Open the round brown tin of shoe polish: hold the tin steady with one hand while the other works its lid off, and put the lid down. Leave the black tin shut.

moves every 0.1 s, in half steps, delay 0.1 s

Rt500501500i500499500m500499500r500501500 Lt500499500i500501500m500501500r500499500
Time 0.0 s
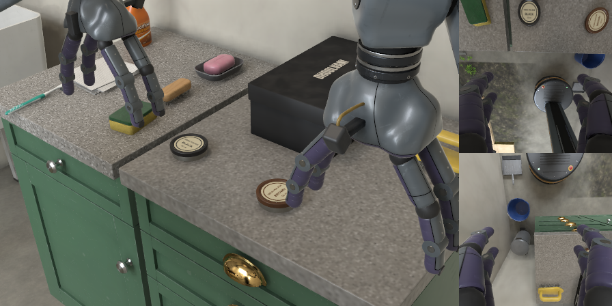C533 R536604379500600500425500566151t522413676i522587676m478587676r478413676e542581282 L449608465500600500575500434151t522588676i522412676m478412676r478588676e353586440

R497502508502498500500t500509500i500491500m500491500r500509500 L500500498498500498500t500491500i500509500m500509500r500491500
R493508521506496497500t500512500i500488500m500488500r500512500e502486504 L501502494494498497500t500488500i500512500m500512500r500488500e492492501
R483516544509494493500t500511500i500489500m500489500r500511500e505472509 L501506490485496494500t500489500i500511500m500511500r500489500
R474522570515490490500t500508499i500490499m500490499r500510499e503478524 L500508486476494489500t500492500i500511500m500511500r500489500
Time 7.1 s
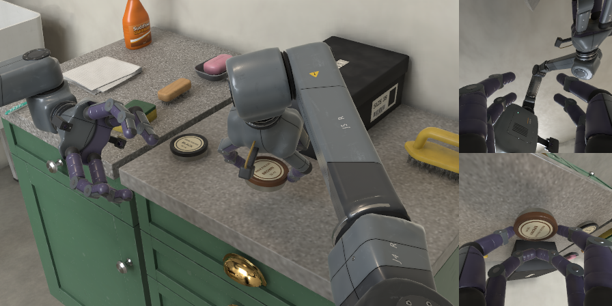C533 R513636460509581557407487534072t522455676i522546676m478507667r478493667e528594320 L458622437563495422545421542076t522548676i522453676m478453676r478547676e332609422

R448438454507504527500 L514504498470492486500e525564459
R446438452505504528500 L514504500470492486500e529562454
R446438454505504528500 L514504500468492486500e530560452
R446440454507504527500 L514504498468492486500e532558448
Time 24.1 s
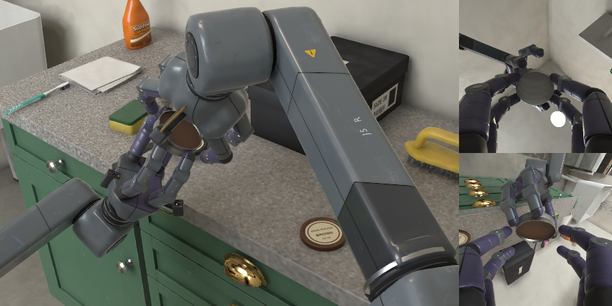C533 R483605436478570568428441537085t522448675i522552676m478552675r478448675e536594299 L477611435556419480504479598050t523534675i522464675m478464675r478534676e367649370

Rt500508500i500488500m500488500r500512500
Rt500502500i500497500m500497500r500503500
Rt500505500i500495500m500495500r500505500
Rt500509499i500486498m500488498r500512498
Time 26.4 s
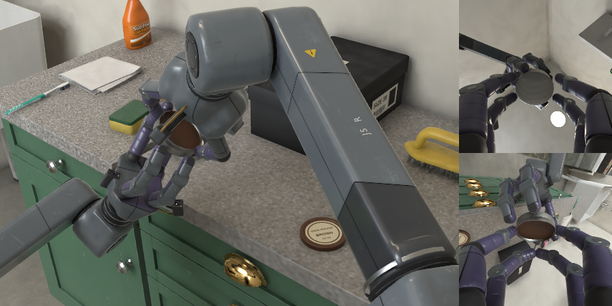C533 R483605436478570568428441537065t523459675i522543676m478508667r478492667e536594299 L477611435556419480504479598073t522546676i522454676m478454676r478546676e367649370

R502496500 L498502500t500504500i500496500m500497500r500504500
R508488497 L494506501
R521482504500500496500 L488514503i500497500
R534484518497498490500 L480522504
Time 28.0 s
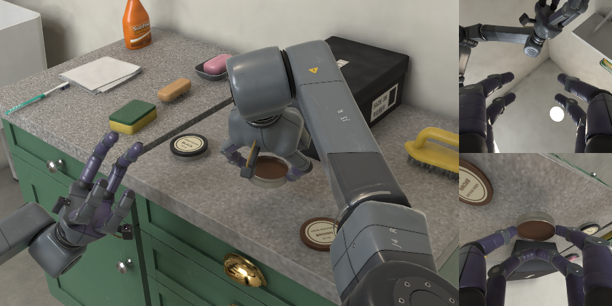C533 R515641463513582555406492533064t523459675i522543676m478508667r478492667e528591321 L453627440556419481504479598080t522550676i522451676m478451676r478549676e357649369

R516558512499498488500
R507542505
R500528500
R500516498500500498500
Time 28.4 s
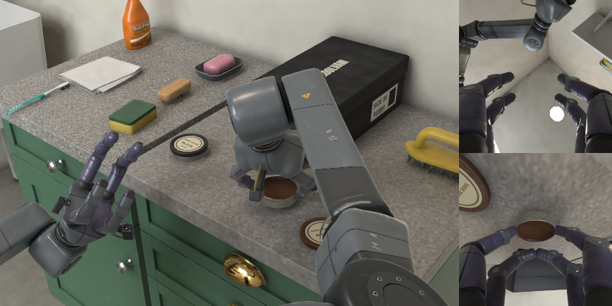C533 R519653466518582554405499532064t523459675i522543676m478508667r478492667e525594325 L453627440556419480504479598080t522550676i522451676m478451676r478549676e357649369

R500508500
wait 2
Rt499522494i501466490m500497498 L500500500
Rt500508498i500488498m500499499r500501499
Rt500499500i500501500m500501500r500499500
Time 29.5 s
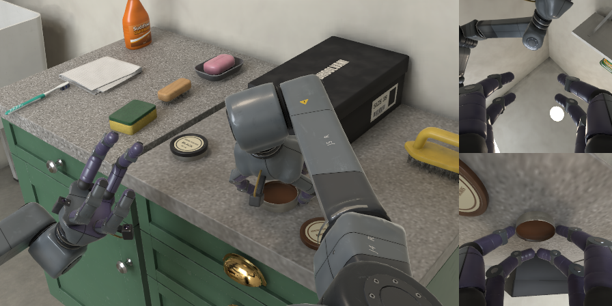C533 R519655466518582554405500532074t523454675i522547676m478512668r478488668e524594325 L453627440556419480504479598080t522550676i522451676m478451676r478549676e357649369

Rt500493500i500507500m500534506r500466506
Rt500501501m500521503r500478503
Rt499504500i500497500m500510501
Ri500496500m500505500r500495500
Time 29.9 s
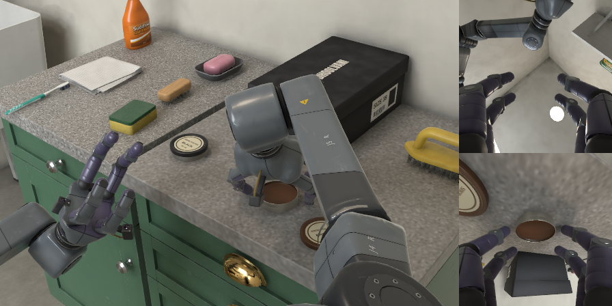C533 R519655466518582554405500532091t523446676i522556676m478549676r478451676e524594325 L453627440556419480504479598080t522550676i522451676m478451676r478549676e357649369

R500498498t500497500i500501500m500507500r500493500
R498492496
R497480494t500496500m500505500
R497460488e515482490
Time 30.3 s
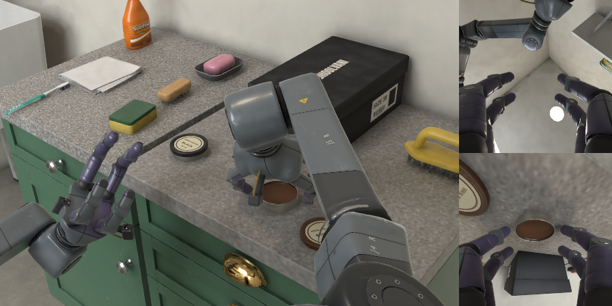C533 R518654465518582554405500532092t522444676i522556676m478555676r478444676e524594325 L453627440556419480504479598080t522550676i522451676m478451676r478549676e357649369

R496442482e520476485
R493426477e520474483
R493416475e520470483
R491412477e518468486
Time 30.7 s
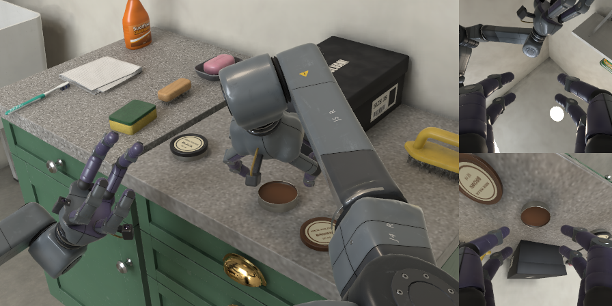C533 R517639461519582555405500532094t522443676i522557676m478557676r478443676e528590322 L453627440556419480504479598080t522550676i522451676m478451676r478549676e357649369

R491418477e517470488
R494438483
R497460490
R498482496
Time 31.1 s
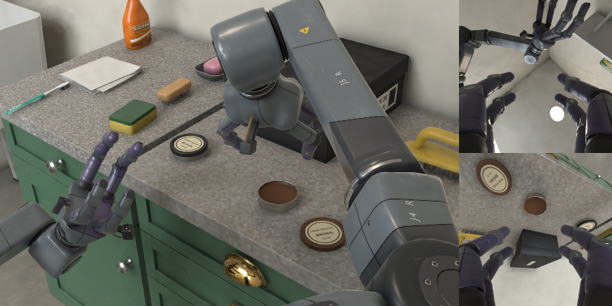C533 R516624456519582554405500532094t522443676i522557676m478557676r478443676e532583319 L453627440556419480504479598080t522550676i522451676m478451676r478549676e357649369

hold
hold
R500500500
hold
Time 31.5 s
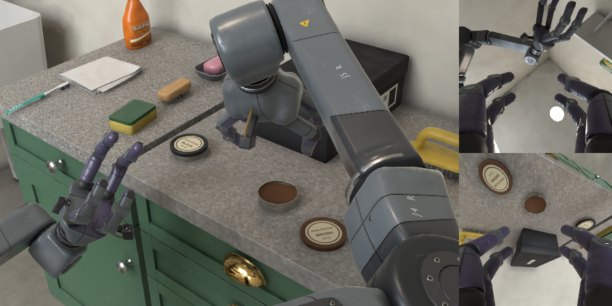C533 R515622456518582554405500532094t522443676i522557676m478557676r478443676e532582319 L453627440556419480504479598080t522550676i522451676m478451676r478549676e357649369

hold
hold
hold
hold
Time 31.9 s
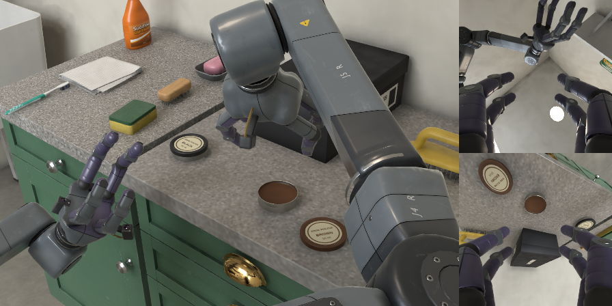C533 R515622456518582554405500532094t522443676i522557676m478557676r478443676e532582319 L453627440556419480504479598080t522550676i522451676m478451676r478549676e357649369

done
